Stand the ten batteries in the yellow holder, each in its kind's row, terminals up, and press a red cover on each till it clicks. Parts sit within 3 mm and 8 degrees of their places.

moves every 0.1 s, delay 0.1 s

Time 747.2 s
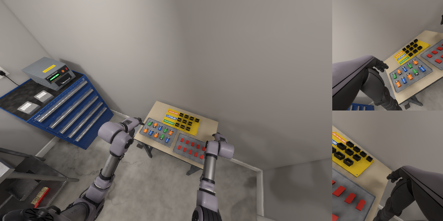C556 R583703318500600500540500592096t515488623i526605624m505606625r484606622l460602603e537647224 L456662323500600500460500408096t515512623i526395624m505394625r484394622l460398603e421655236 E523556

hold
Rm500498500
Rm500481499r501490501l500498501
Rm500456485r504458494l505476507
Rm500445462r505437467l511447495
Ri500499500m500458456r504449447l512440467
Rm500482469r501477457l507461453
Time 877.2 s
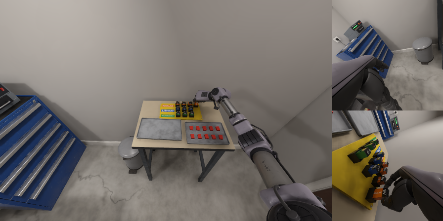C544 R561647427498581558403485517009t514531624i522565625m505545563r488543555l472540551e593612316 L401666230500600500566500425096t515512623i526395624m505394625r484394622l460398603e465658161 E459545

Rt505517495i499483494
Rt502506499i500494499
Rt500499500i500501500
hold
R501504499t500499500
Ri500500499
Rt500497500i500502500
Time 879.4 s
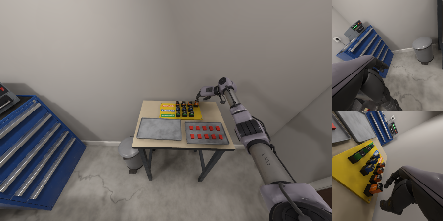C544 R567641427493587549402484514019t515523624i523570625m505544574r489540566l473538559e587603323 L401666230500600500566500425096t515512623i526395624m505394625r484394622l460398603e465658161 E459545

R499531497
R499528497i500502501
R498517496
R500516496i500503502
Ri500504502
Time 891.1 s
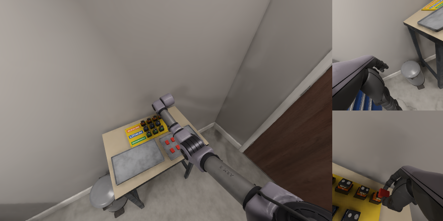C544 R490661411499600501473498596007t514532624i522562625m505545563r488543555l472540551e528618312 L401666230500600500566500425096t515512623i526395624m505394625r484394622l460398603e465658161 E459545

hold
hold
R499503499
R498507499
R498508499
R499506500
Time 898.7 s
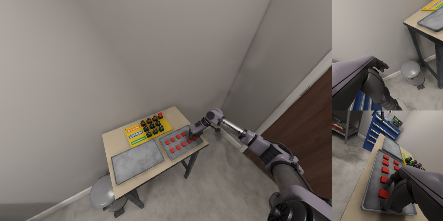C544 R549676363500600500402500482013t515527625i522566626m505544574r489540566l473538559e612617301 L401666230500600500566500425096t515512623i526395624m505394625r484394622l460398603e465658161 E459545

Rt500506500i499493500
Rt500504498i499495498
R501501500t501508497i499491496m500500498r500500498l500500499
Rt502513496i499488495m500500497r500500497l500500497
R499499500m500500497
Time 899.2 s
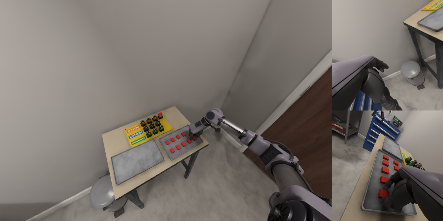C544 R549676363500600500402500482007t514530625i522561626m505544574r489540566l473538559e612617301 L401666230500600500566500425096t515512623i526395624m505394625r484394622l460398603e465658161 E459545

R496492502500503500500m500500497r500500497
R492485505500507500500m500500497r500500497l500500498
R481481512501514500500m500500497l500500498
R470480519501522500500m500500497r500500497l500500498
R460484524500526501500t503512497m500500497l500501498
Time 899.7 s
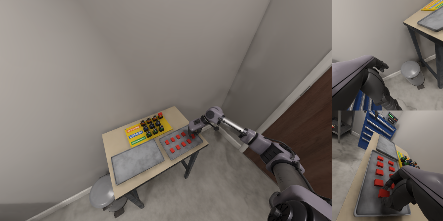C544 R545670365501600500400501494006t514531624i522561626m505544568r489540561l473538555e611616302 L401666230500600500566500425096t515512623i526395624m505394625r484394622l460398603e464658161 E459545

R455487526500527501500
R453490528501526500500m500500497r500501498l500501498
R453491528501525500500
R454493528501524500500
R453494528501524500500m500501499r500501499l500501499
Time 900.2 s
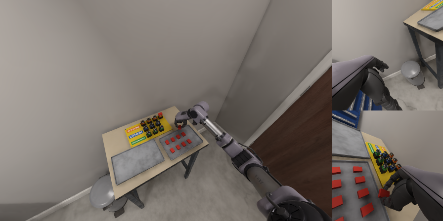C544 R522663379499600500409499540006t514531624i522561626m505544564r488541557l473539552e585633304 L401666230500600500566500425096t515512623i526395624m505394625r484394622l460398603e465658161 E459545

R454495527501524499500
R453495528501525499500
R452496528501526499500t504512497i499488496r500501499l500501499
R454497527501526499500
R457499525501526499500
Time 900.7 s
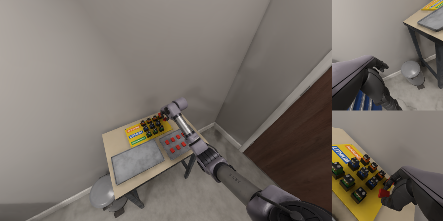C544 R496660395499600500437500578007t514531624i522561626m505545563r488542556l472540551e545633306 L401666230500600500566500425096t515512623i526395624m505394625r484394622l460398603e465658161 E459545

R461501522501525499500
R473503514502519499500
R483505508502512499500
R494506503501506500500
hold
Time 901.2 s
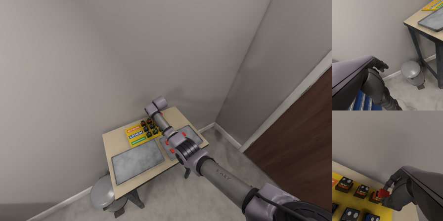C544 R479661405500600501471499596007t515531625i522561626m505545563r488543556l472540551e522618308 L401666230500600500566500425096t515512623i526395624m505394625r484394622l460398603e465658161 E459545

R500501500
hold
hold
R500503500500499499500
R499505499
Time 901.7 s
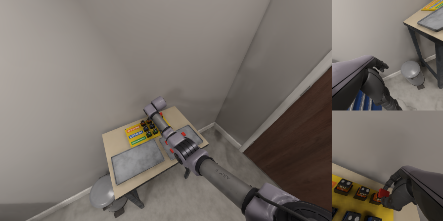C544 R479661405500600502473498596007t515531625i522561626m505545563r488543556l472540551e522618308 L401666230500600500566500425096t515512623i526395624m505394625r484394622l460398603e465658161 E459545

R499506499
R500506499
R500505500t501512497
R500505500
hold
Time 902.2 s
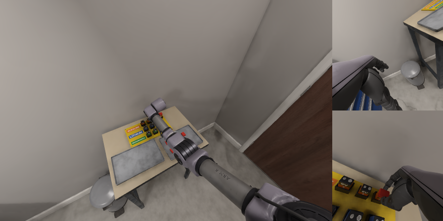C544 R478664405500600502472499596007t515531625i522561626m505545563r488543556l472540551e521618308 L401666230500600500566500425096t515512623i526395624m505394625r484394622l460398603e465658161 E459545

hold
Rt502509497i499491497
Rt501503499i500497499
Rt500499500i500501500
hold
Rt500499500i500501500
Rt500499500
Rt500497500i500503500
Rt501495500i501506500m500499503r500499503l500499502
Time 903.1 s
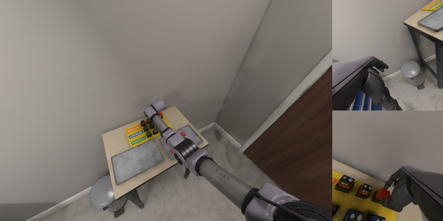C544 R478665405500600501472499596010t514529624i522563626m505545563r488543556l472540551e521618308 L401666230500600500566500425096t515512623i526395624m505394625r484394622l460398603e465658161 E459545

Rm500499507r500499505l501498505
Rt501498500i500503500m500498507r500499505l501498506
Rm500500506r500499506l500498505
Rm500500505r500499505l500499504
R500499500r500499504
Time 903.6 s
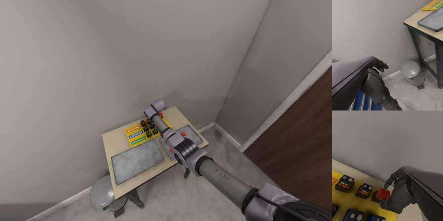C544 R478665405500600502472499596016t515525625i522569626m505543571r489541563l473538557e521618308 L401666230500600500566500425096t515512623i526395624m505394625r484394622l460398603e465658161 E459545

R500495500l500500502
R500492500
R500491499501499500500
R501492498502498501500
R504496494502498501500
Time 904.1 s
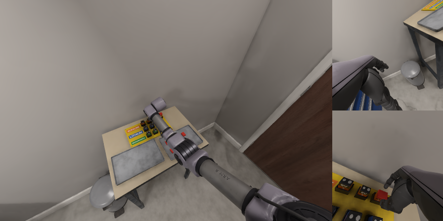C544 R478662405500600503471497596016t515525625i522569626m505543574r489540565l473537560e522619308 L401666230500600500566500425096t515512623i526395624m505394625r484394622l460398603e465658161 E459545

R506499490502498501500r500500501
R506500488
R505502489501499501500
R503505493
R502509497
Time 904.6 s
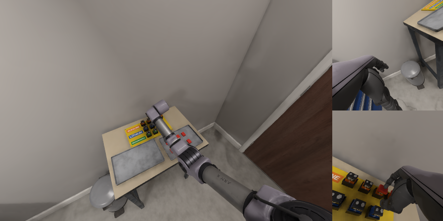C544 R481662400498600506469494595016t515525625i522569626m505543574r489540566l473537560e526628303 L401666230500600500566500425096t515512623i526395624m505394625r484394622l460398603e465658161 E459545

R502512498
R503517495
R504524492
R505530490
R506531489
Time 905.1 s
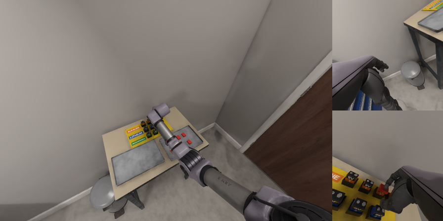C544 R481663400496599509469490594015t515525625i522566624m505543574r489540566l473537560e528631301 L401666230500600500566500425096t515512623i526395624m505394625r484394622l460398603e465659160 E459545

Ri500503502
Ri500504503
Ri500504503
R505527489i500505503
R504514493494500496500
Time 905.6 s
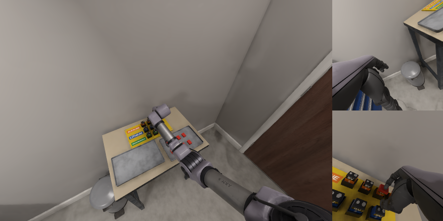C544 R481663400494599511469488594015t515525625i522566624m505543574r489540566l473537560e529633300 L401666230500600500566500425096t515512623i526395624m505394625r484394622l460398603e465659160 E459545

R502500497i500506503
R503495498496496497500
R507493498498491498500
R514494494499484498500i500499499
R520498489499478498500i500497498
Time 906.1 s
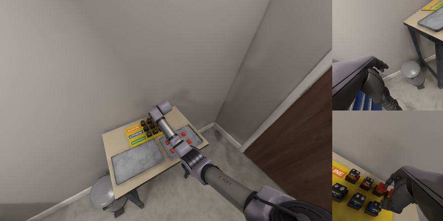C544 R483661398497600506460493591018t515525625i523572628m505543574r489540566l473537560e530631303 L401666230500600500566500425096t515512623i526395624m505394625r484394622l460398603e465658161 E459545

R527500485499473499500i500497498
R530501483499472499500i500498499
R533502482499471499500
R535504481499470499500
R536505481498471500500
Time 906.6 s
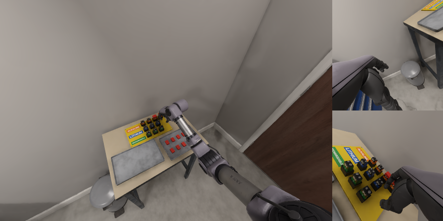C544 R501662389498600504417496556016t515525625i522568625m505543574r489540566l473537560e556636305 L401666230500600500566500425096t515512623i526395624m505394625r484394622l460398603e464658161 E459545

R536505480498471500500
R536505480499471499500
R536506480499471499500
R534507481498471499500
R532507483498472499500
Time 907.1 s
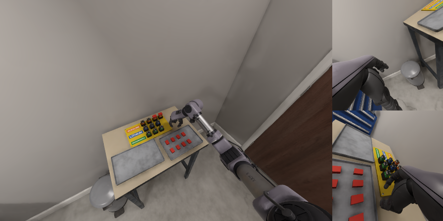C544 R518664379499600502401499510016t515525625i522568625m505543574r489540566l473537560e576633307 L401666230500600500566500425096t515512623i526395624m505394625r484394622l460398603e464658161 E459545

R528507485499473500500
R523508488499475500500
R517509491499481499500
R509508495499488499500
R504505497499494499500
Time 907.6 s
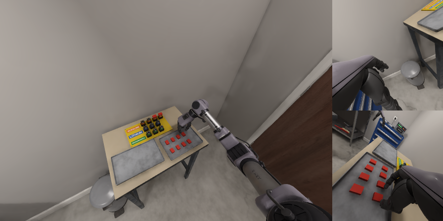C544 R530669372499600500406500467016t515525625i522568625m505543574r489540566l473537560e584628309 L401666230500600500566500425096t515512623i526395624m505394625r484394622l460398603e465658161 E459545

hold
hold
hold
R499506501
R499512501500500501500
R499513500
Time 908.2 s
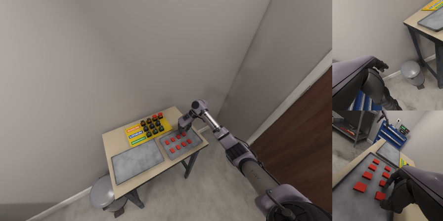C544 R531670372500600500407500464016t515525625i522568625m505543574r489540566l473537560e582628309 L401666230500600500566500425096t515512623i526395624m505394625r484394622l460398603e465658161 E459545

R500513500
R500509500
R500505500t500502500i500499500
Rt500505500i500496500
Rt500505500i500496500
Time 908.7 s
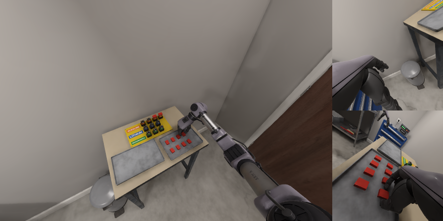C544 R531676372499600500407499464016t515525625i522568625m505543574r489540566l473537560e580630309 L401666230500600500566500425096t515512623i526395624m505394625r484394622l460398603e465658161 E459545

Rt500505500i500495500
Rt500505500i500495500
Rt500505500i499495500
Rt500502499i500499499
Rt501506498i500495498m500500499r500500499l500500499
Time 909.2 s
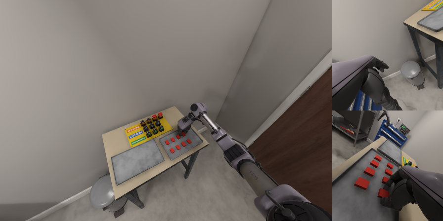C544 R531676372499600500407499464008t515530625i522562626m505543574r489540566l473537560e580630308 L401666230500600500566500425096t515512623i526395624m505394625r484394622l460398603e465658161 E459545

Rt501510497i499491497m500500497r500500497l500500497
Rt501512497i499489497
R500499500m500500497r500500497
R499493501500501500500t502512497m500500497r500500497l500500498
R496485502500503500500i499489496m500500497l500500498
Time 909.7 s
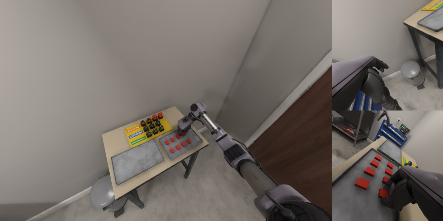C544 R531676372499600500407499464006t514531624i522561625m505543571r489540563l473537557e580630309 L401666230500600500566500425096t515512623i526395624m505394625r484394622l460398603e465658161 E459545

R490479505500511500500t503511497m500500497r500500497l500500498
R482478508500519500500m500500497r500500497l500500498
R474481511500524500500
R467484513500526501500m500500497r500501497l500501498
R464488515500526501500
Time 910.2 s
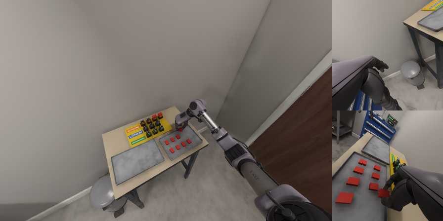C544 R523666375500600500401500489006t514531624i522561625m505543566r489540559l473538554e580630309 L401666230500600500566500425096t515512623i526395624m505394625r484394622l460398603e465658161 E459545

R462491516500527500500
R459492517500528500500m500501498r500501499l500501499
R458494518501527500500
R459495518501527500500
R458496518501527500500t503511497m500501500r500501499l500501499
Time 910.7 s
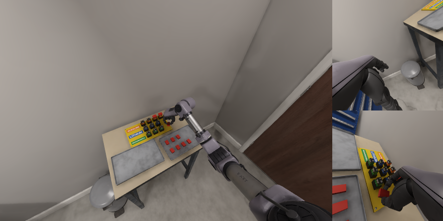C544 R502661384499600499408499539006t514531624i522561625m505544563r488542556l473539552e560634307 L401666230500600500566500425096t515512623i526395624m505394625r484394622l460398603e465658161 E459545

R458497518501527499500
R459498517500527499500
R461499516500527499500
R464500516501527499500
R468502513501526499500
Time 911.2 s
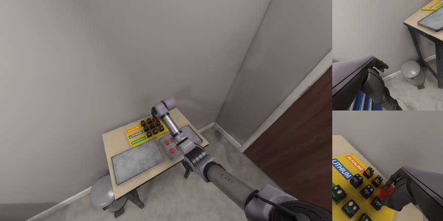C544 R480659394498600499439500579007t514531624i522561625m505545563r488543555l472540551e531629305 L401666230500600500566500425096t515512623i526395624m505394625r484394622l460398603e465658161 E459545

R473503511501524499500
R482505507501517499500
R490506504501511500500
R496505502
R499503500
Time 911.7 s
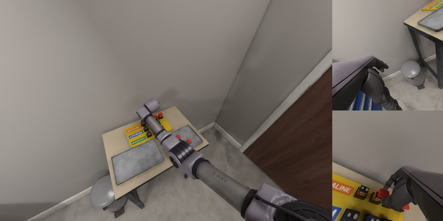C544 R468661399499600501473499596007t514531624i522561625m505545563r488543555l472540551e516617305 L401666230500600500566500425096t515512623i526395624m505394625r484394622l460398603e465658161 E459545

hold
hold
hold
R500503499500501499500
R500506499
R499507499501500499500
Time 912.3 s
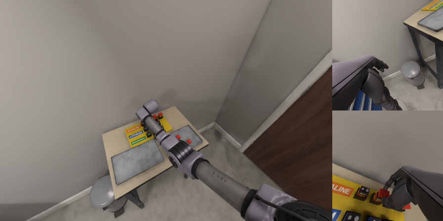C544 R468662399499600501473499596007t514531624i522561625m505545563r488543555l472540551e515617305 L401666230500600500566500425096t515512623i526395624m505394625r484394622l460398603e465658161 E459545

R500506500
R500506500
R501505500
R501503499
hold
